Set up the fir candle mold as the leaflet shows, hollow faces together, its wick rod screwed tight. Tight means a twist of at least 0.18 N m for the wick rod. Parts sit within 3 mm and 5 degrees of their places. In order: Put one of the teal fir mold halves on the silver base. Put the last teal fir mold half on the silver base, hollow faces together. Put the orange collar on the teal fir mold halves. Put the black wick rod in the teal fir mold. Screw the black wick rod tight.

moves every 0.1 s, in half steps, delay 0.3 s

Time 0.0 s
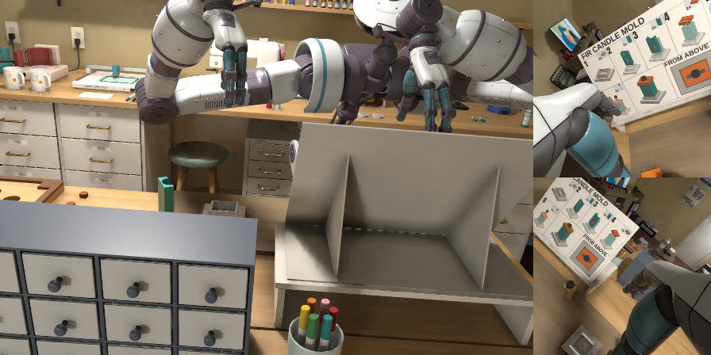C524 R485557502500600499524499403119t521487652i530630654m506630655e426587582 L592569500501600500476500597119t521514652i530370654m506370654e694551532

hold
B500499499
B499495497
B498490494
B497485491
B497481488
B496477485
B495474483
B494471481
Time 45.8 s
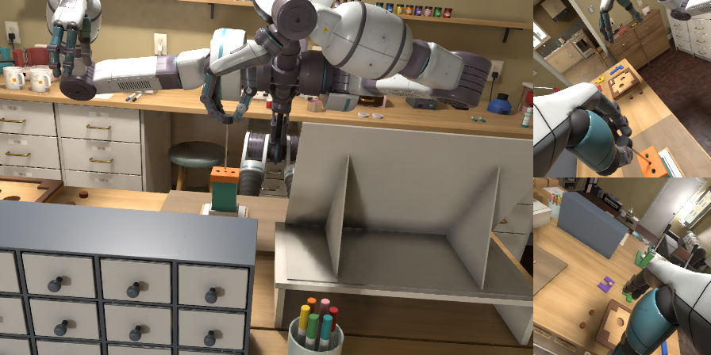C524 R386557540500600499496499400119t521487652i530630654m506630655e351587633 L485571497498600501600502497015t522460653i535425655m509425654e618545519

L500508500
L500508500i497514495
L500506500
hold
hold
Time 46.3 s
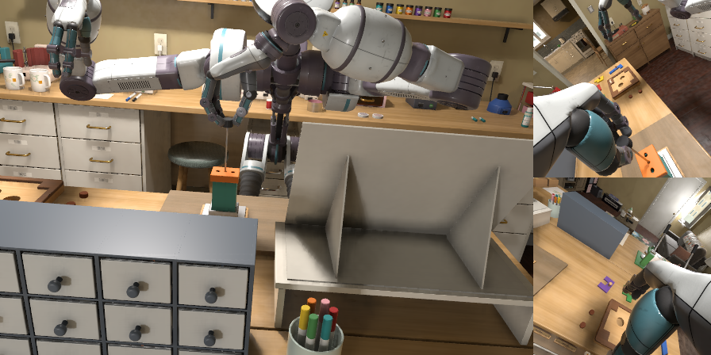C524 R386557540500600499496499400119t521487652i530630654m506630655e351587633 L485573497498600501600502497015t522460653i535425655m509425654e619547519

L500506500500478500500
L500514500502456500500e524468517
L500520504500440500500e529452523
L500524504500432500500e521446523
L500526504500428502500
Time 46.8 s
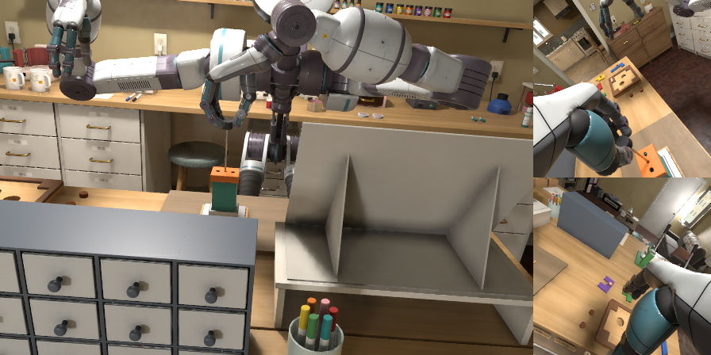C524 R386557540500600499496499400119t521487652i530630654m506630655e351587633 L485574497498600501600502504015t522460653i535425655m509425654e620546519

L500530502498426500500e492480502
L500532502498424500500e471522481
L498536500498420500500e453520475
L498538500500414500500e433490478
L496536502500412498500i496515494e421466482
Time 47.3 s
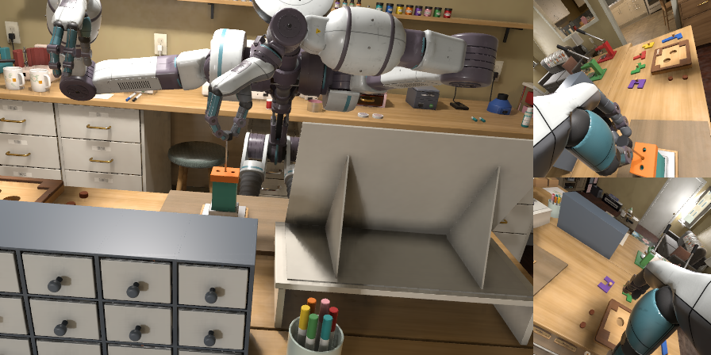C524 R386557540500600499496499400119t521487652i530630654m506630655e351587633 L485581498498600500579501562015t522460653i535425655m509425654e622535523

L496534504498412498500e409466481
L496532502498412496500e398454487
L496530500498412496500e394460489
L496526500500412496500e392450499
L498522500500416496500e400456503
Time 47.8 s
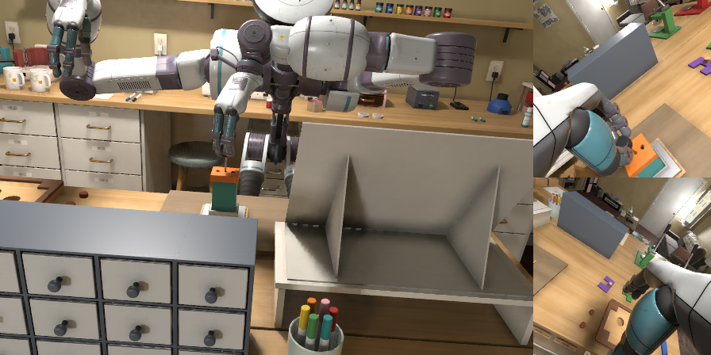C524 R386557540500600499496499400119t521487652i530630654m506630655e351587633 L485590498498600500519501598015t522460653i534425655m509426654e606534517

L498514502500422496500e414466505
L498512502500434498500e422464512
L498506500500452498500t503476492e439460516
L500502500500470498500
L500502500500486498500
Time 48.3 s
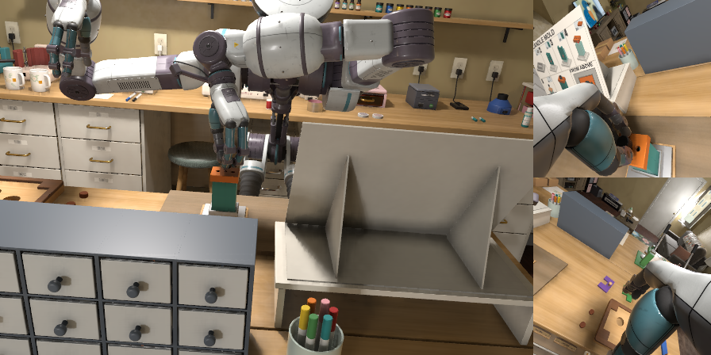C524 R385557540500600499496499400119t521487652i530630654m506630655e351587633 L485597498500600499437501578015t523460653i533424654m509426654e581524517

hold
hold
hold
hold
L500500502
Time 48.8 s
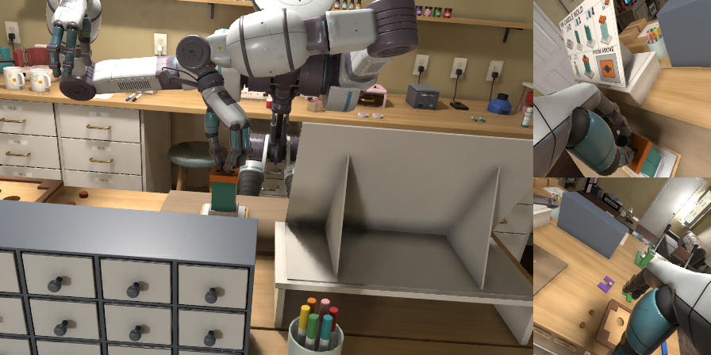C524 R386557540500600499496499400119t521487652i530630654m506630655e351587633 L485599498501600499420502560015t523460653i533424654m509426654e572519519

L500502502
L500504502
L500506502500504500500t502476492
L500506502500520500500
L500506502500542500500e530494503
L502506502500570500500
L502506502500592500500e590496507
L502506502500604502500
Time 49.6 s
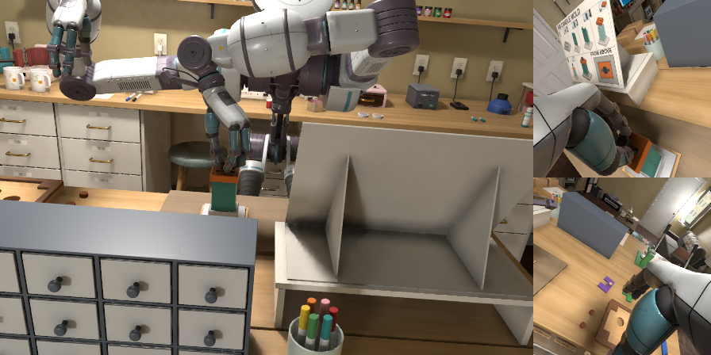C524 R386557540500600499496499400119t521487652i530630654m506630655e351587633 L485599498501600498424502565015t523460653i533424654m509426654e574519519

L502506502500608502500e622524510
L502506500500606502500
L502506500500604502500e618546514
L502506500500594502500
L502506500500582504500e576532516
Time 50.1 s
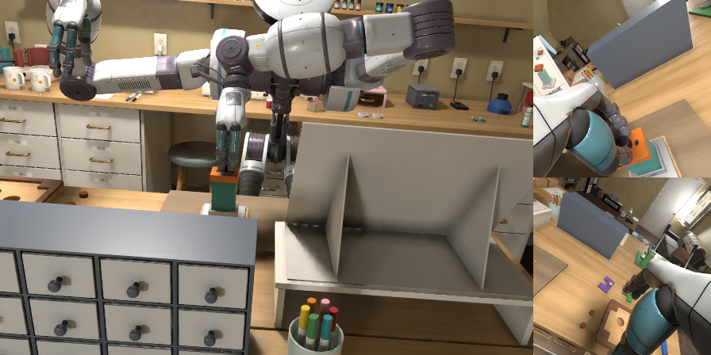C524 R386557540500600499496499400119t521487652i530630654m506630655e351588633 L485599498500600498496502600015t522460653i533424654m509426654e597520521

L502506498502576504500
L500506498502572502500e544538505
L500506498502568502500
L500506498502566502500t501476492m500510496
L500506498502566502500e510556488
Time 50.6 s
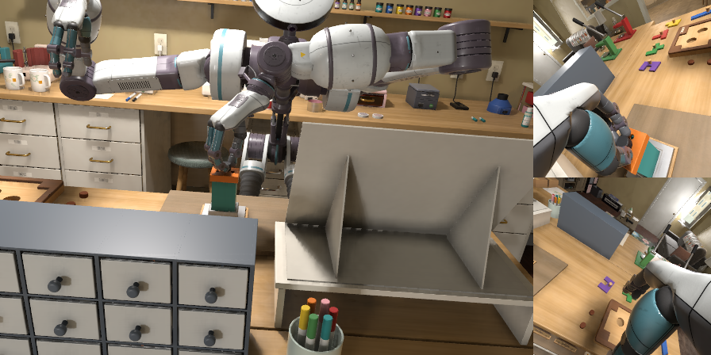C524 R386557540500600499496499400119t521487652i530630654m506630655e351588633 L485599498499600499572502570015t522460653i533424654m509426654e620529524

L500506498500566502500
L500506498500566500500
L500506496502568500500
L500506496502578500500e455566471
L498508496502586498500
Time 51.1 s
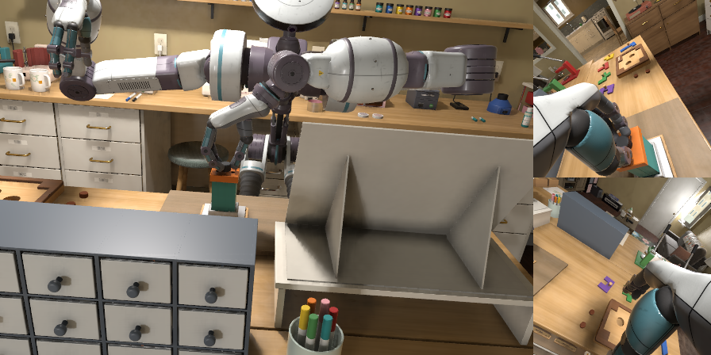C524 R386557540500600499496499400119t521487652i530630654m506630655e351588633 L485599497498600500599502514015t521460653i533425654m509426654e624542522

L498508498500594498500e413548465
L498508498500604498500e397538467
L496508498500610498500e381518470
L496508498500610496500e373494476
L496508500500610496500e376486484
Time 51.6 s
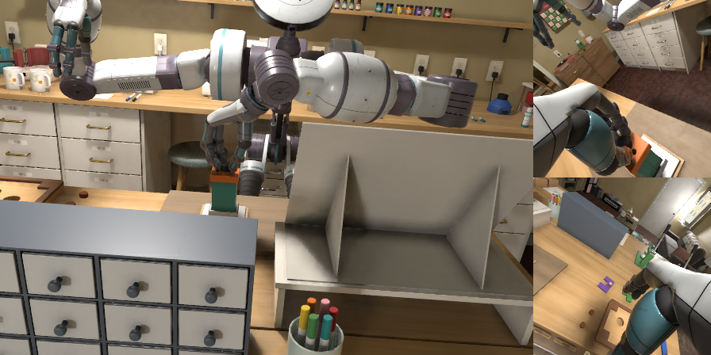C524 R386557540500600499496499400119t521487652i530630654m506630655e351587633 L485599497498600501582502442015t521460653i533425654m509425654e610558514

L496508500498610496500e386468493
L496508502498604496500e400426503
L496508502498594496500t502478493i498513496m499510496e418398514
L496508502498572496500t501490497i499506498m500504498e439418516
L498508502498546496500t499500500i500499500m500499500e464448513
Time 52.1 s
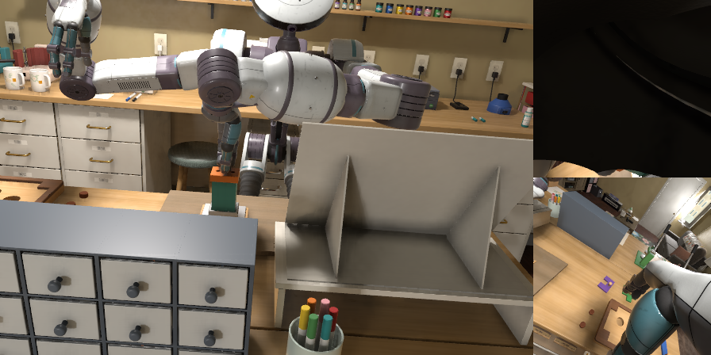C524 R386557540500600499496499400119t521487652i530630654m506630655e351587633 L485599497499600502493502400015t521460653i533425654m509425654e580557509

L500508500498526498500t499500500e478470507
Lt499500500i500499500e492486504
L500506500t500500499m500499500
Lt500501500i500499500m500498500
Lt500505500i500494500m500493500
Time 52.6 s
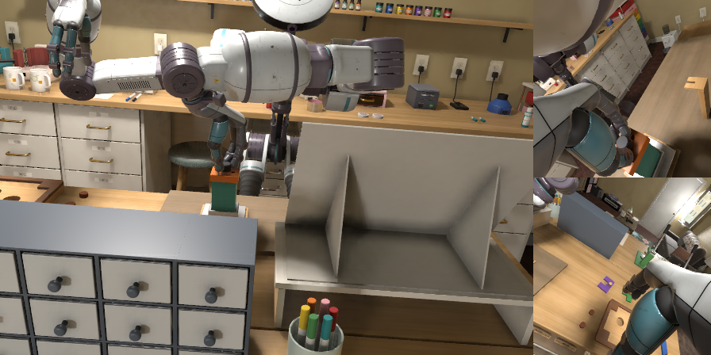C524 R386557540500600499496499400119t521487652i530630654m506630655e351587633 L485599497501600502440502420018t521462653i533423654m509424654e567539512

Lt501510500i500489500m500488500
Lt501508500m500490500
Li500496500m500495500
Lt500501500
L500496500500484500500
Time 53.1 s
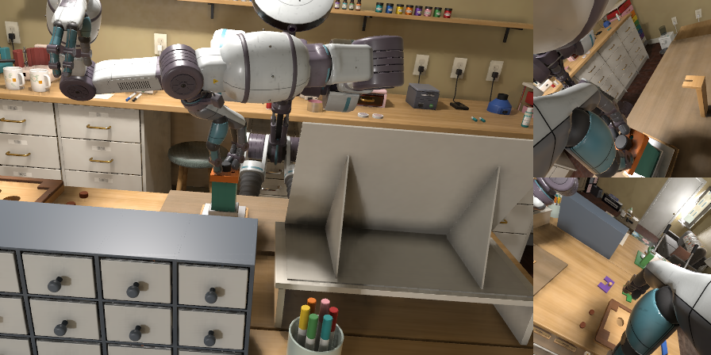C524 R386557540500600499496499400119t521487652i530630654m506630655e351587633 L485600497502600501439502421030t521467653i533417654m509417654e567539512

L500492500500464500500e518500499
L500490498500438502500e536494499
L502488498500414502500e564490502
L504490498500400502500e586494503
L504492498500392502500e604488509
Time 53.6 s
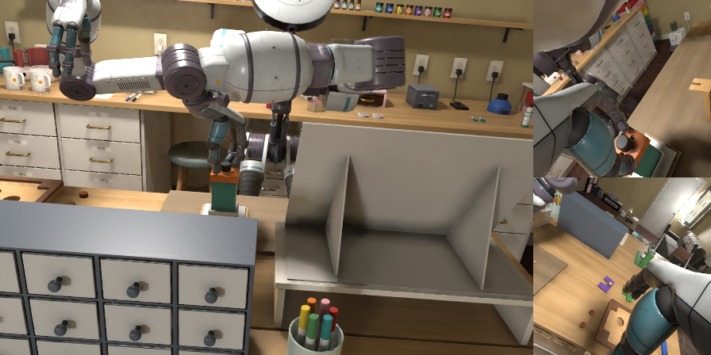C524 R385557540500600499496499400119t521487652i530630654m506630655e351587633 L484599497502600501450502414039t521472653i533413654m509412654e569539512

L504494498500390504500e614480517
L504496500500390504500e617470528
L502496500500390504500e613456537
L502496500500390506500e603436549
L502496502500398506500
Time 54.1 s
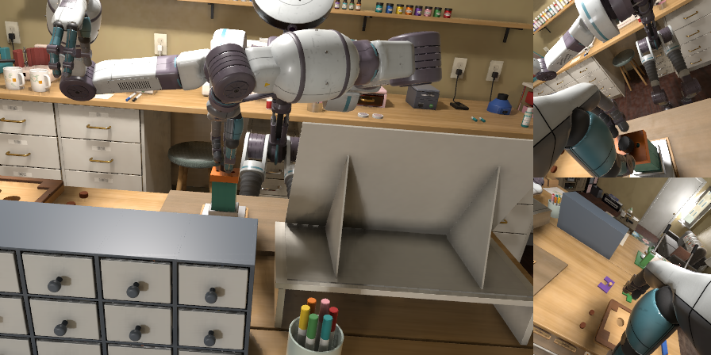C524 R386557540500600499496499400119t521487652i530630654m506630655e351588633 L485598497502600500538499408039t521472653i533413654m509412654e591534514

L504498504500408506500e550408560
L502498502500418504500
L500498502498436504500
L500498502498454502500
L500498502498460502500e479434541
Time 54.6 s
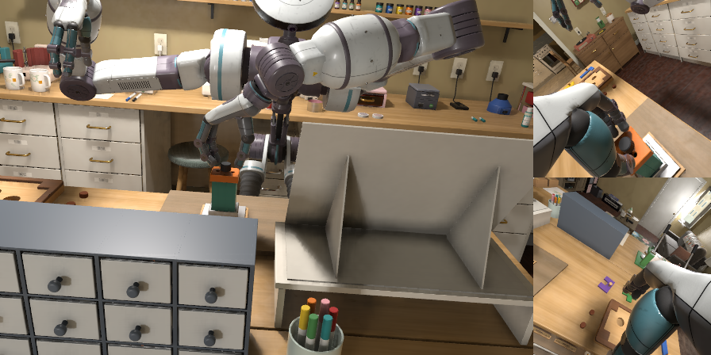C524 R386557540500600499496499400119t521487652i530630654m506630655e351588633 L485598497502600501598499480039t521472653i533413654m509412654e611515527

L500500502498460502500e481446535
L502502502500462500500e487464524
L502498502500462500500e498482514
L500500502500460500500e502494506
L500500502498460500500e498498502
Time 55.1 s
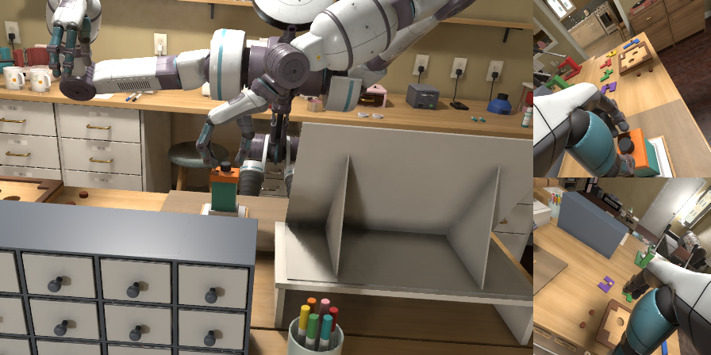C524 R386557540500600499496499400119t521487652i530630654m506630655e351587633 L485597497500600501596500528039t521472653i533413654m509412654e607495539

L500500500498460500500e494494502
L498498502500458500500e490496500
L498500502500454500500e488504494
L500502502500440498500e485520480
L500500500500428498500e477534465
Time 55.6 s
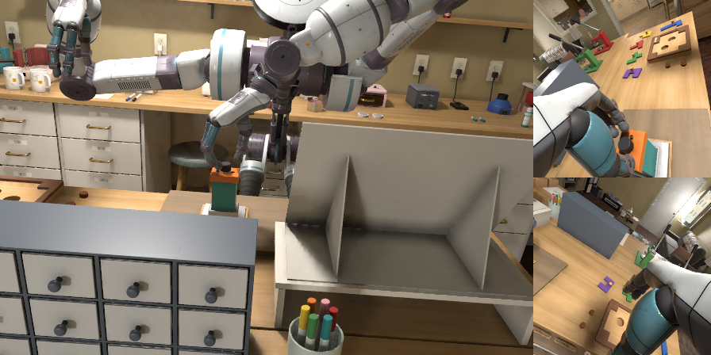C524 R386557540500600499496499400119t521487652i530630654m506630655e351587633 L486597498500600501579500561039t521472653i533413654m509412654e607493540

L498500500500418498500e453524467
L496502502500406498500e417498479
L494502504498398498500e407520465
L494502504498396496500e416570437
L498506502502398496500e418594431
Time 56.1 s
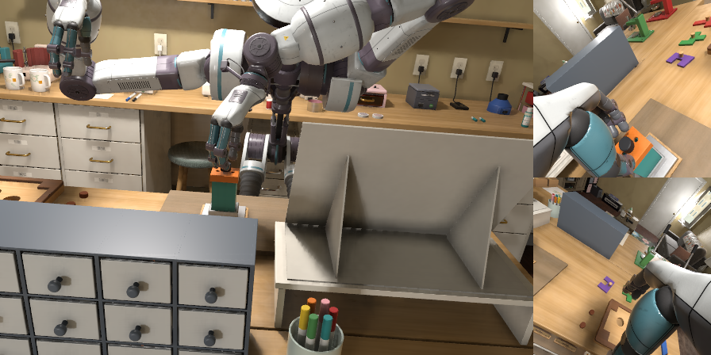C524 R386557540500600499496499400119t521487652i530630654m506630655e351587633 L486597498499600501531499595039t521472653i533413654m509412654e601498535

L500510500504404496500
L500512502502418496500t500498500i500501500m500502500
L498508506500442494500t500495500i500505500m500505500
L498506504502466496500t500491500i500508500m500508500
L500504500502484498500t500489500i500511500m500510500
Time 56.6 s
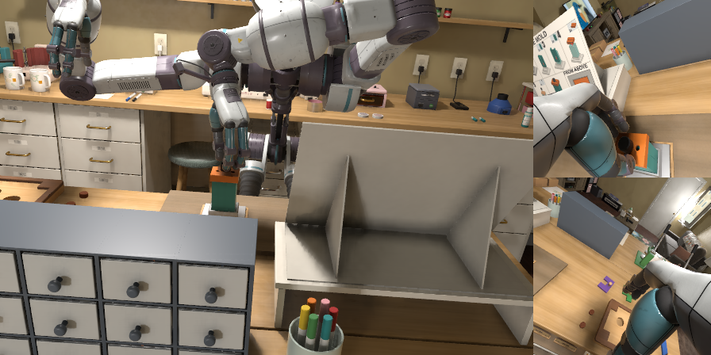C524 R386557540500600499496499400119t521487652i530630654m506630655e351587633 L485598498498600500441498581039t521472653i533413654m509412654e580512522

Lt500490500i500511500m500511500
Lt500497500i500501500m500503500
Lt501496498i499502499m500500499
L498502504500508498500t502485495i499506497m500504497
L500502502500526498500t502483493i498510496m499507496
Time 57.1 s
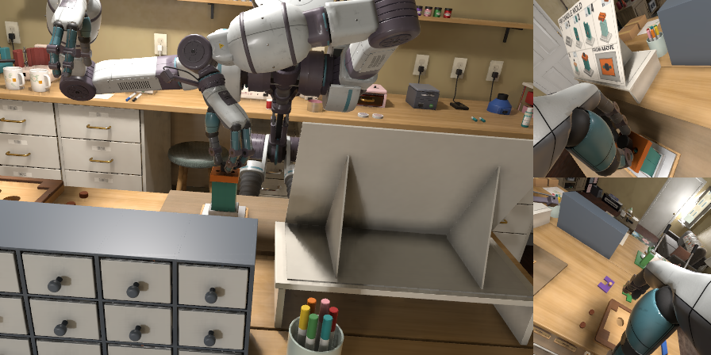C524 R386557540500600499496499400119t521487652i530630654m506630655e351587633 L485599498499600500419500559018t521461653i534422655m509423654e572514521

L502500500500548500500t501486495e540494503
L502500500500574502500t501486495
L502500500500594502500t501488496i499508497m500504498e602536489
L504500500500604502500t502486496i499510497m500505498
L504500500500608502500t502483494i499511496m500507497
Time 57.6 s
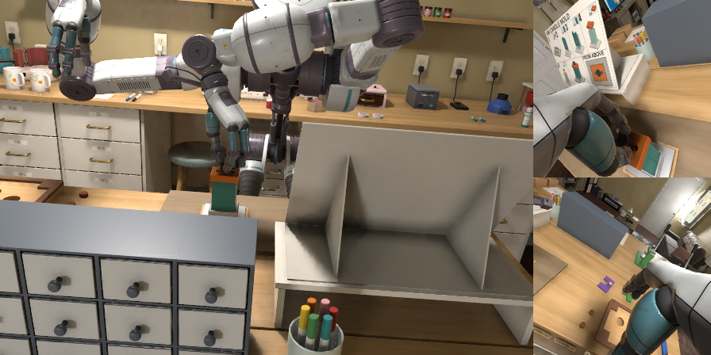C524 R385557540500600499496499400119t521487652i530630654m506630655e351588633 L485599498501600500432500573016t522459652i533422654m508424653e576513522

L502498500500606502500t502481494i499512497e622544510
L502498498500600502500
L502498498500590504500t502480493i498513496m500509497e596548513
L500498498500584504500t502479493i498514496m500510497
L500498498502578504500
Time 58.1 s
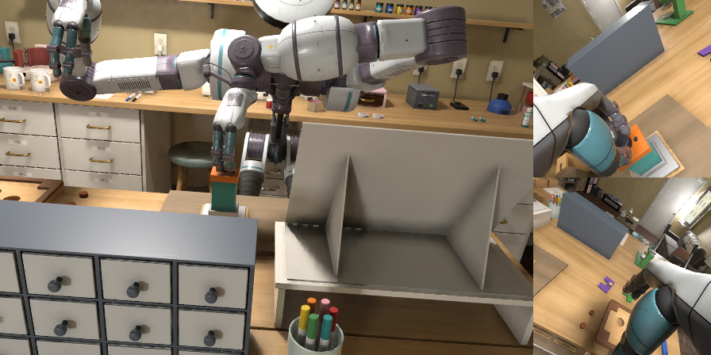C524 R386557540500600499496499400119t521487652i530630654m506630655e351588633 L485599498502600500520499598015t522459651i534422654m508424653e604523521

L500498498502574504500e544548503
L500500496502570504500
L500500498502568502500
L498500498502568500500e498556486
L498500498500568500500
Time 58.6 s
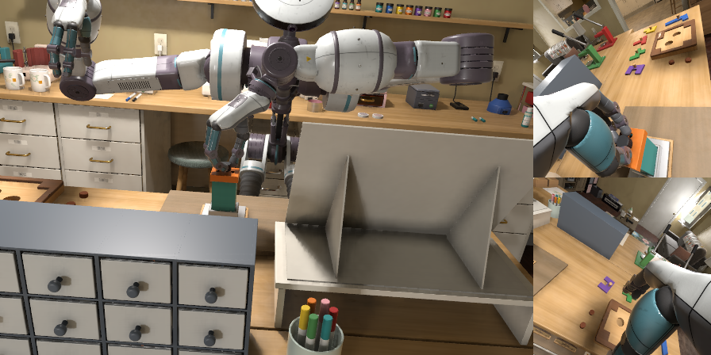C524 R386557540500600499496499400119t521487652i530630654m506630655e351588633 L486599498501600500583499555015t521459652i535423654m509425653e622535523

L498500498500568500500
L500500498502574500500e461558475
L498500498502582498500
L496502498500590498500e421544468
L496502500500600498500
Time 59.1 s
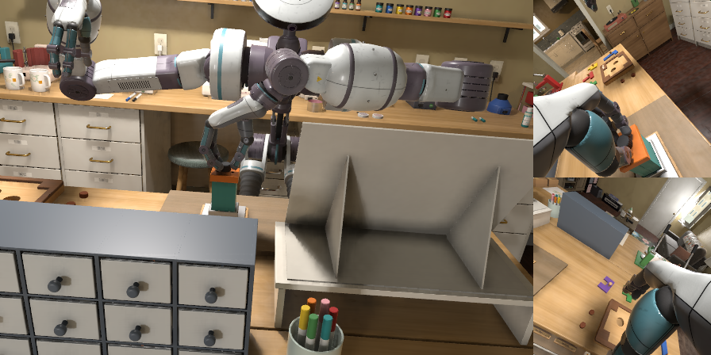C524 R386557540500600499496499400119t521487652i530630654m506630655e351587633 L486599497500600499600500494015t521459652i535423654m509425653e621551519

L496500500500606498500e385524469
L496502500500610496500e383496476
L496502502498610496500e380480482
L496502504496610494500e386468491
L496502504496606494500e398438499
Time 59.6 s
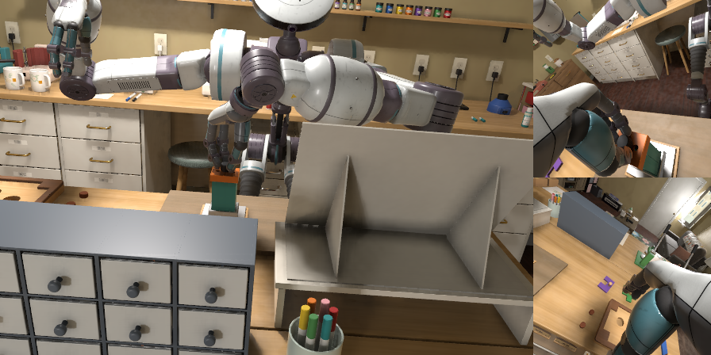C524 R386557540500600499496499400119t521487652i530630654m506630655e351587633 L485599497498600500559501419015t521459652i535423654m509425653e600562511

L496502504496598494500e414402509
Re500504500 L496500504498582496500t501486496i498508498m500505498e433398516
L498500504498556496500t500498500i500501500m500501500e453422517
L500502502496532496500t499500500i500499500m500499500e474448513
L500502500496514496500t499500500m500499500
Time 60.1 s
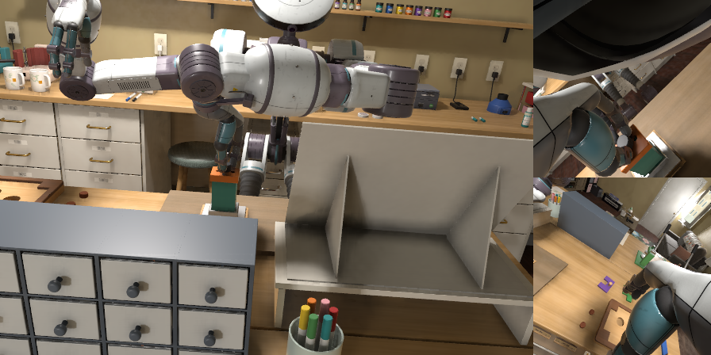C524 R386557540500600499496499400119t521487652i530630654m506630655e351587633 L484599497498600501465500406014t522459652i535424654m508426653e574550510

L500500500498504498500t499500499m500498500
Lt499500499i500499499m500498500
Lt499503499i500496499m500495500
Lt499509501i499491500m500491501
Lt499511501m500491501
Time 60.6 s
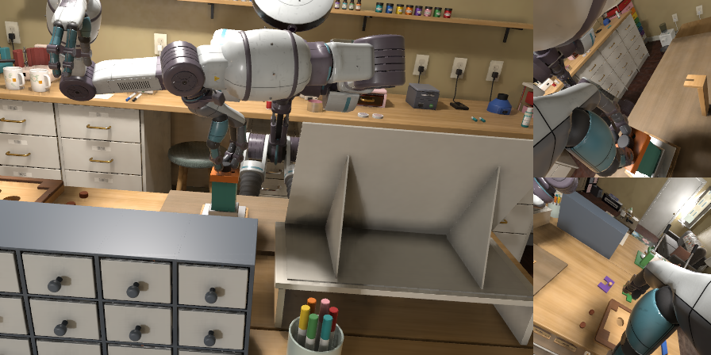C524 R386557540500600499496499400119t521487652i530630654m506630655e351588633 L484599497500600501439501420018t522461653i535421655m509425653e568538512

Lt500507501m500493501
Lt500502500i499499500
L500498498500484500500
L502494498500462500500e522494501
L502492498500434500500
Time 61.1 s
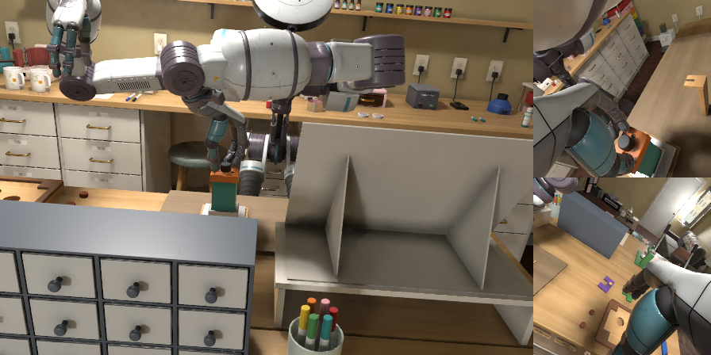C524 R386557540500600499496499400119t521487652i530630654m506630655e351588633 L484599497500600501439500420038t521471653i534413654m509414654e568538512

L502490498500412500500e564494502
L504494498502398502500e586490505
L504496498502392502500
L504498498502390502500e610482517
L504500500502390504500e611468527
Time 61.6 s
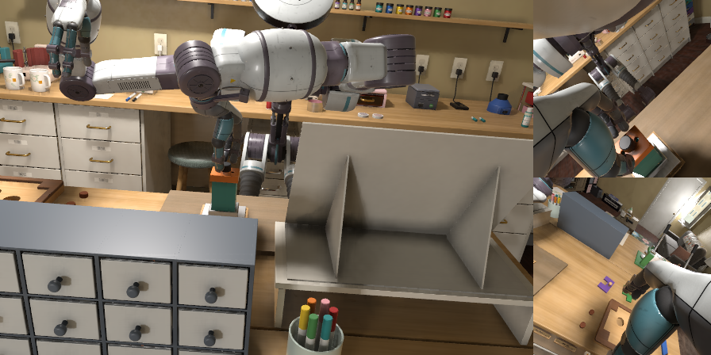C524 R386557540500600499496499400119t521487652i530630654m506630655e351588633 L484598497501600500481500402038t521471653i533413654m509413655e576537512

L504496500500390504500e613454539
L504496502500392504500e603438549
L504498502500400506500e576422554
L502498502500408506500
L500498504500420504500e514392564
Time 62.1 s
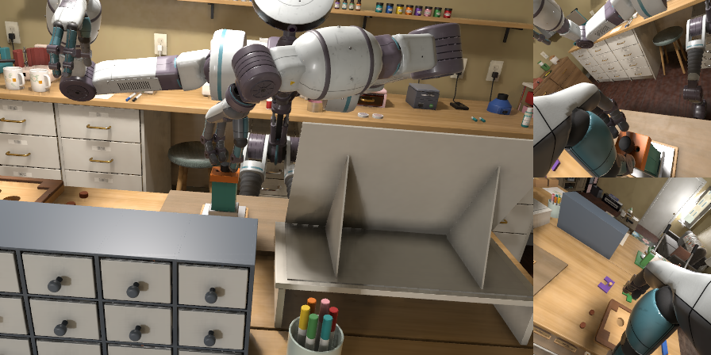C524 R386557540500600499496499400119t521487652i530630654m506630655e351588633 L485598497502600500574498433038t521471653i533413654m509413655e602529518

L500498504498440504500
L500498502498454502500e485424546
L502500500498460502500e481438537
L502502500498462500500e479446533
L502500502500462500500e485464524
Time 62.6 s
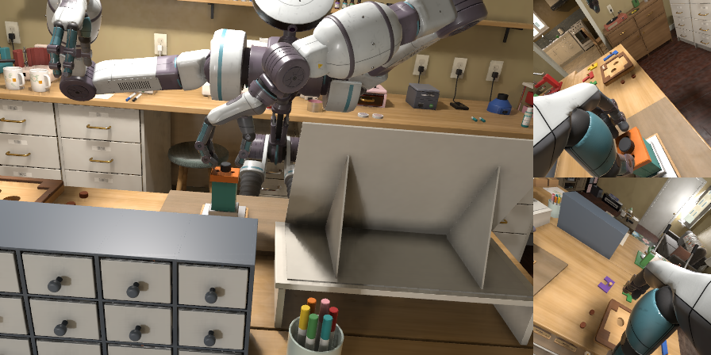C524 R386557540500600499496499400119t521487652i530630654m506630655e351588633 L485597497501600501600499506038t521471653i533413654m509413655e610504533

L500500504500460500500e498484512
L500500504498460500500e502494506
L500500502498460500500e498496504
L500500500500460500500e492494502
L498500502500458500500e488496500
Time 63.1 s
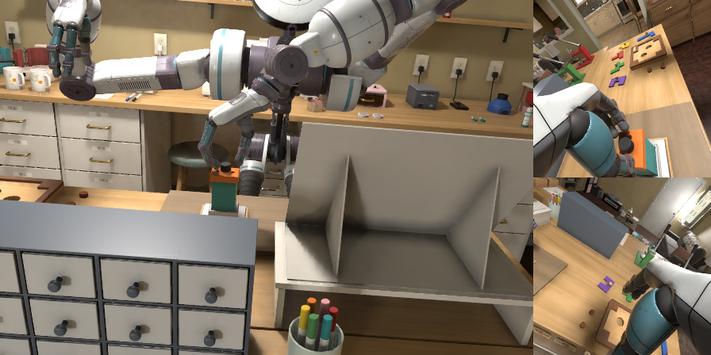C524 R386557540500600499496499400119t521487652i530630654m506630655e351588633 L486597497500600501591499542038t521471653i533413654m509413655e607493540

L498500502500452500500e488506492
L500502502500440498500e487522478
L500500500500428498500e477536463
L498502502500418498500e449524466
L496502502500408498500e415498479
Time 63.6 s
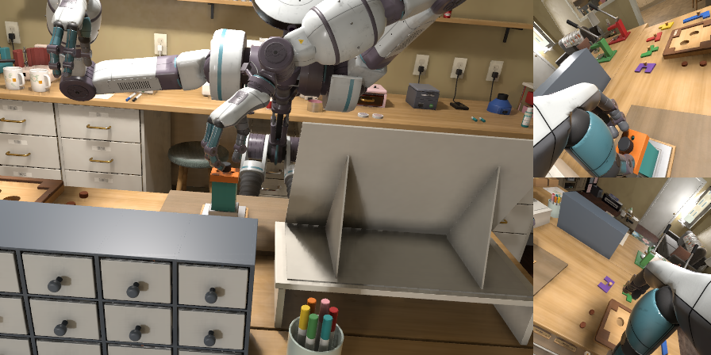C524 R386557540500600499496499400119t521487652i530630654m506630655e351588633 L485597498500600501567500575038t521471653i533413654m509413655e606493540

L494502504500402498500e409522465
L494502504500398496500e416570439
L500506500500398496500e418592433
L500510500502404496500
L498512502502418496500t500498500i500502500m501503500
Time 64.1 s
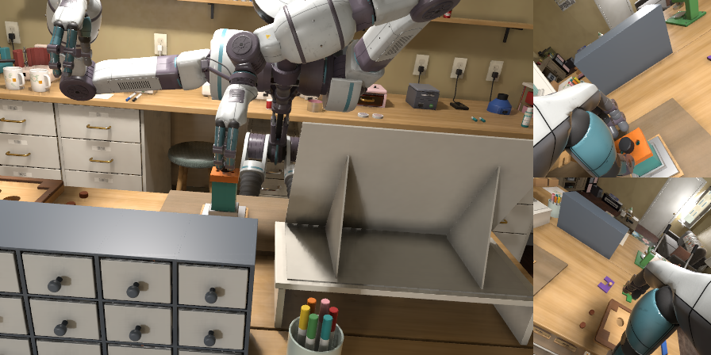C524 R386557540500600499496499400119t521487652i530630654m506630655e351587633 L485597498498600501502499600038t521471653i533413654m509413655e592500531

L498508506502442494500t500495500i500505500m501506500
L498506506502466496500t500492501i500508501m500509500
L500506502502484496500t500490501i500510501m500510500
Lt500490500i500511500m500506500
Lt500500499i500503499m500501499
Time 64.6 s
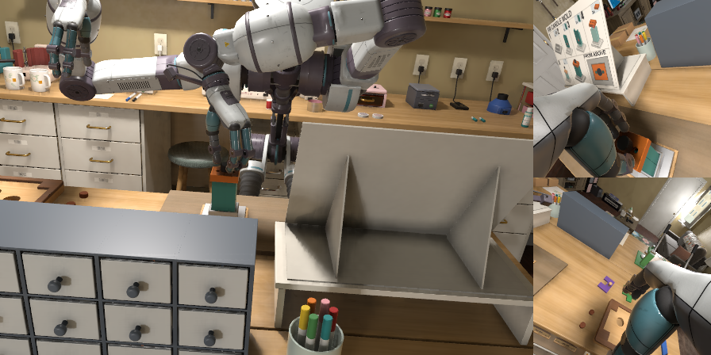C524 R385557540500600499496499400119t521487652i530630654m506630655e351587633 L485599498499600500424499565034t521469653i533415654m509416655e574513521

Lt501495498i499504498m500502498
L498500502500506500500t502486495i498507497m499506497
L500500502500526500500t503477492i498513495m499511495
L502498500500550500500
L502498500500574502500t502478492i498515495m499511495
